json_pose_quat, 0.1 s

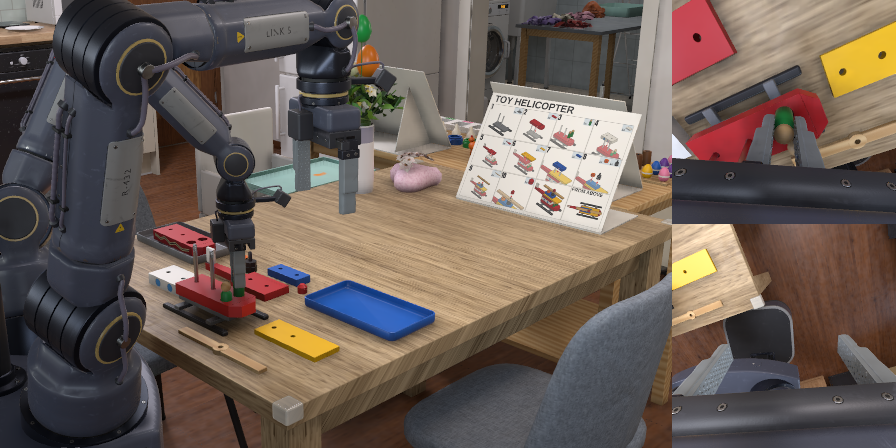R 385 -203 357, 0 0 -100, 0 -100 0, 110. L 429 200 81, 0 0 -100, -24 -97 0, 19. Base. Camera -161 -1186 693, 47 82 -32, 87 -50 0
{"right": {"position": [0.385, -0.203, 0.357], "rotation": [0.000, 1.000, 0.000, -0.001], "gripper": 0.110}, "left": {"position": [0.429, 0.200, 0.081], "rotation": [0.000, -0.993, 0.120, 0.001], "gripper": 0.019}, "base": [0.000, 0.000, 0.000]}

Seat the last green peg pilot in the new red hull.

{"left": {"position": [0.430, 0.200, 0.075], "gripper": 0.010}}
